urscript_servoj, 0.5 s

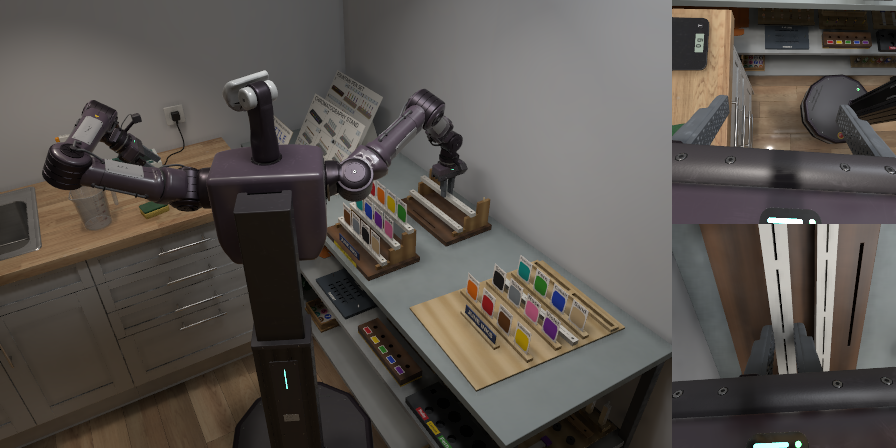R joints -52 134 -3 71 -32 42 91, 489 -577 104, 1 -1 -100, -43 90 -1, 19. L joints 43 131 -36 118 -54 66 50, 333 379 360, 22 -60 -77, -94 -35 0, 110. Torso joints 780. Base. Camera -1214 -172 1162, 82 0 -57, -3 -100 -5
servoj([-0.9001, 2.3468, -0.0605, 1.2448, -0.5585, 0.7251, 1.5925]) # right
rq_move(211) # right
servoj([0.7481, 2.2832, -0.6222, 2.0542, -0.9369, 1.1437, 0.8647]) # left
rq_move(0) # left
set_torso([0.780])
set_base([0.000, 0.000, 0.0000])

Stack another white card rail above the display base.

servoj([-0.9133, 2.3460, -0.0556, 1.2342, -0.5543, 0.7271, 1.5924]) # right
rq_move(255) # right
servoj([0.7465, 2.2822, -0.6206, 2.0533, -0.9369, 1.1433, 0.8655]) # left
set_base([0.000, 0.000, -0.0001])
